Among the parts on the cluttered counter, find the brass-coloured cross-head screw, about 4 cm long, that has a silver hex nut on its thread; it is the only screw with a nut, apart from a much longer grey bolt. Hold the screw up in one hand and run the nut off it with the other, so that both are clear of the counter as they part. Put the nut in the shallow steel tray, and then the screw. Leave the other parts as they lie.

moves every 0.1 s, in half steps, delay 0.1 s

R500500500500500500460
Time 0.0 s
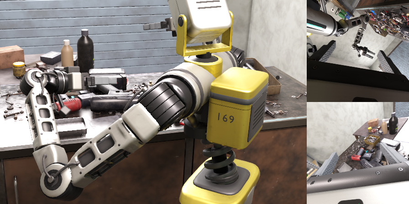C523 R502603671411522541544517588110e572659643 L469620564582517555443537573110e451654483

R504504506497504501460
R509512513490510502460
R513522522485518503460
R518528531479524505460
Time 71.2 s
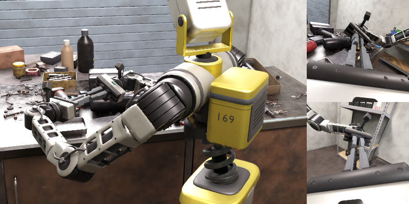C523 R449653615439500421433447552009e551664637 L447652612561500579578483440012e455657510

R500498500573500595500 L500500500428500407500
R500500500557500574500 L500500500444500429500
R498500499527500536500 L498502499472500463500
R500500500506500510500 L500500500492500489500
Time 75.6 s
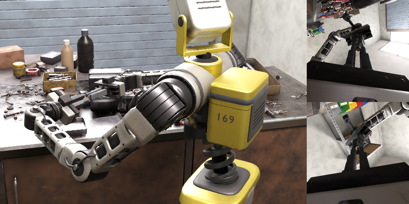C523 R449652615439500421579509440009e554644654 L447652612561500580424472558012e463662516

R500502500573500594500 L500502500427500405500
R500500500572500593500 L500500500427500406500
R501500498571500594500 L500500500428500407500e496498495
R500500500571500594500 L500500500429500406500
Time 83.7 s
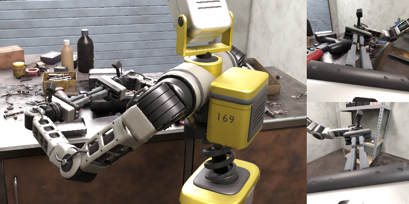C523 R450653616439501421425466557009e551664638 L447652612560500580580505440012e457659511

R501500498571500594500 L500502500429500406500
R501500498571500595500 L500502500427502405500
R500500500555500573500 L500500500443500426500e493494496
R498500499528500537500 L500500500472500463500
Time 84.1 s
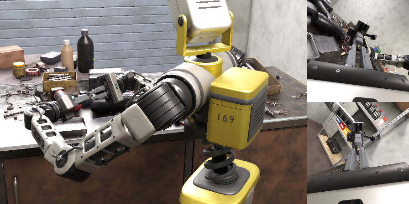C523 R450653616439500421475405519009e549667632 L447652612561500579552424461012e453656508

hold
R500500500
hold
R500500500500498500510
R500500500500498500508
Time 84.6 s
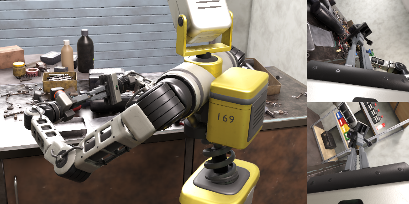C523 R450653616439500421479403516009e549667632 L447652612561500579548420463012e454656508

hold
hold
R500500500483500480500 L500500500516500522500
R500500500455500443500 L500500500542500558500
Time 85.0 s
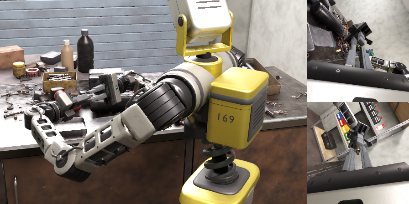C523 R450653616439500420479403516017e548667632 L447652612561500579548420463012e454656508

R500500500435500415500 L500500500563500584500
R500498500431500406500 L500500500572500593500
R500498500429500406500 L500500500573500595500
R500500500427500405500 L500500500571500594500
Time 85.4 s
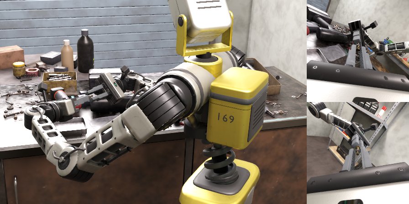C523 R450652615439500420436440549017e550665636 L447652612561500579577475441012e455657510

R500502500427500405500 L500500500572500593500e514510512
R500500500429500405500 L500500500573500594500
R501500503428500407500 L499500502573500595500
R502500501428500407500 L500500500571500595500
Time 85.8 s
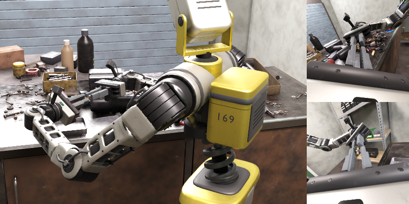C523 R450652615439500420423523559017e552661641 L447652612561500579565558451012e458659512

R500500500429500406500 L500500500572500593500
R500500500429500405500 L500500500573500594500
R500500500429500406500 L500500500573500595500e512508511
R500500500427500405500 L500502500571498594500
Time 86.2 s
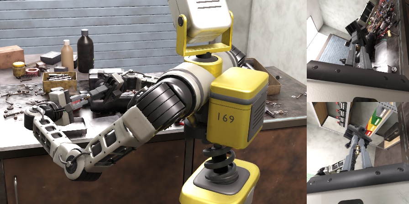C523 R450652615439500421464589527017e554657645 L447652612561500579506600496012e459660513

R500500500427500405500 L500500500572500593500
R500500500429500405500 L500498500573500595500
R499500502428500407500 L500500500573500595500
R500500500428500407500 L500500500571500594500
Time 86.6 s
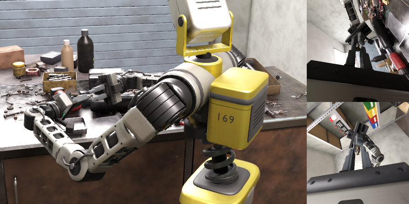C523 R450652615439500421532592476017e555651650 L447652612561500579443570543012e461661515

R500500500429500405500 L500500500572500593500
R500498500429500406500 L502500501573500594500e512504513
R500500500429500406500 L500500500573500595500
R502500501428500407500 L500500500571500595500
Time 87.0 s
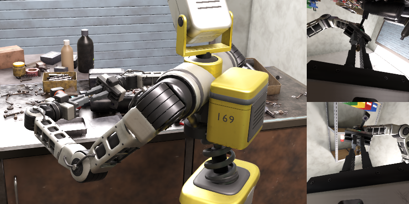C523 R450652615439500421576529441017e555645654 L447652612561500580421490560012e463662516

R500500500428500407500 L500500500571500595500
R500500500427498406500 L500500500571500594500
R500500500443498426483 L500500500557500574500
R500500500472500463500 L500500500528500537500
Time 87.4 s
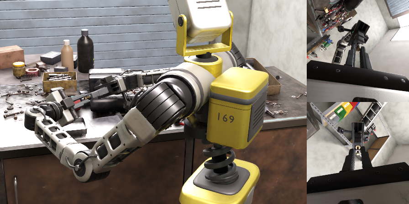C523 R450652615439499421566445449017e554640657 L447653612560500580455418534012e464662517

hold
hold
R500500500519500521500 L500500500483500480500
R500500500545500557500e503522490 L500500500457500444500e501500503
